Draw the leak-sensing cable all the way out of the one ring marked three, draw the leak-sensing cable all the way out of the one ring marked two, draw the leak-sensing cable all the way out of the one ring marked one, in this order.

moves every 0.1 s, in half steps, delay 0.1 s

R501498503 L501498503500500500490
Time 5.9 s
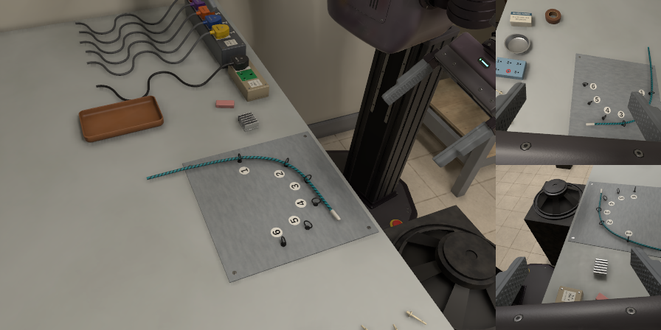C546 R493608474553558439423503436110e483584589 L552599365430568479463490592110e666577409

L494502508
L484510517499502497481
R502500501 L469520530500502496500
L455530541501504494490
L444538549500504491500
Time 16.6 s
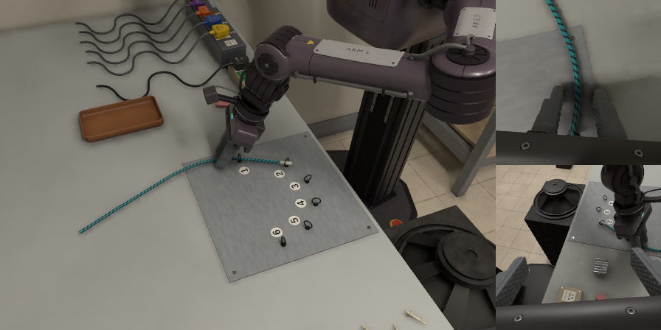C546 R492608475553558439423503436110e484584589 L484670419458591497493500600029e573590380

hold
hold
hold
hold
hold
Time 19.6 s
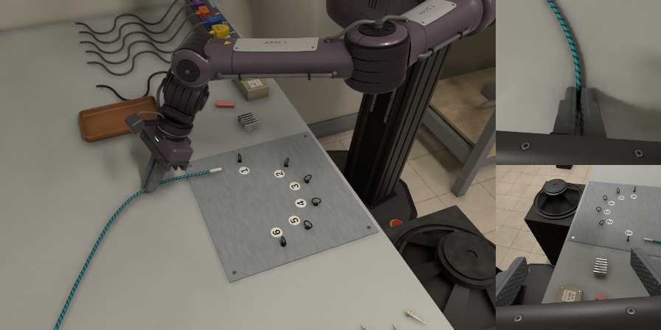C546 R492608475553558439423503436110e484584589 L449670398461588474444500583008e547592399

hold
hold
L504496502500500500523
L505482503500502500500
L510466502500502500531
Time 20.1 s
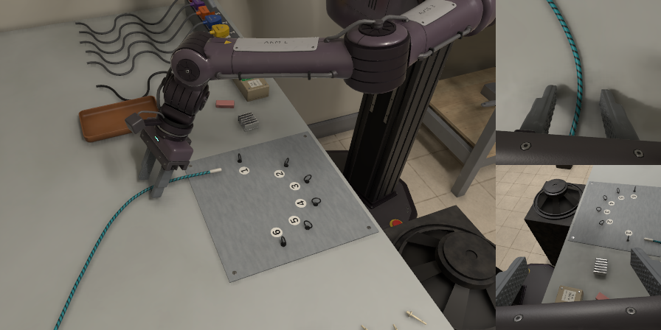C546 R492608475553558439423503436110e484584589 L450669399461588474444500583053e547592399

L520448505500504500500
L530434507500504500530
L541424512500504500500
L552422517500506500519
L554430516500506500500e536462475
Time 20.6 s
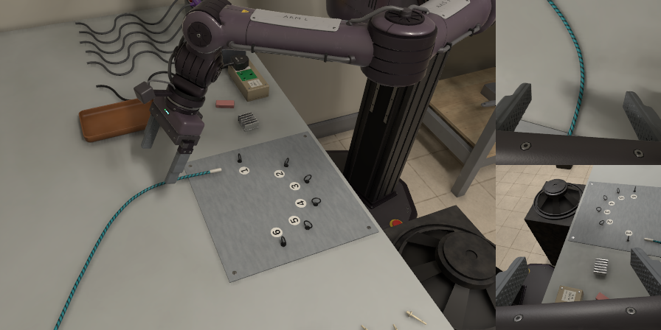C546 R492608475553558439423503436110e484584589 L457653401460588475447500585106e552584394

L551444515500504500500e533454482
L541462512e524454491
L529476509501502498500e517464497
L515488505e506482501
Le498492504
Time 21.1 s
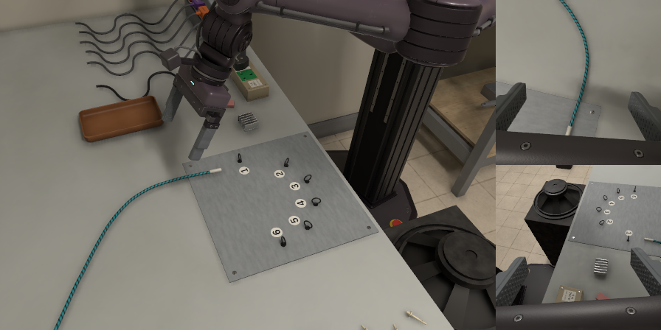C546 R492608475553558439423503436110e484584589 L467641404459588476450500587110e561573389

hold
hold
hold
hold
hold
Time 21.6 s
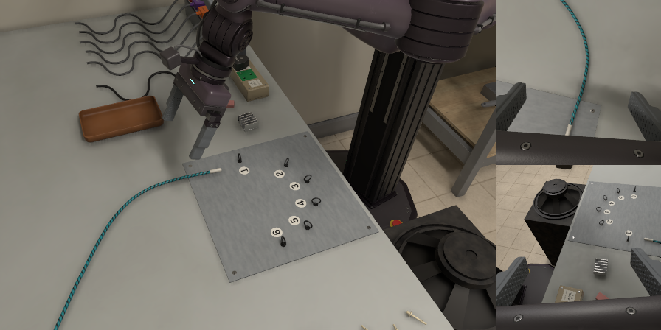C546 R492608475553558439423503436110e484584589 L467641405459588476450500586110e561572389

hold
hold
hold
hold
hold
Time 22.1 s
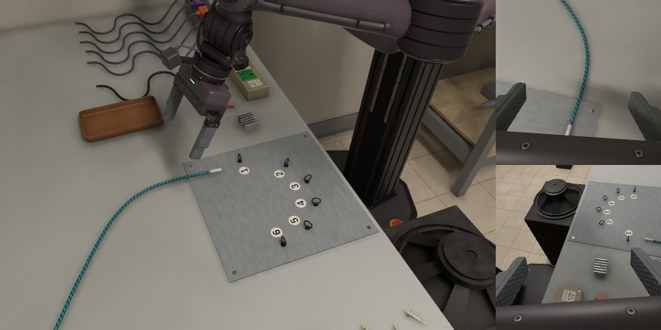C546 R492608475553558439423503436110e484584589 L467641405459588476450500587110e561572389

done
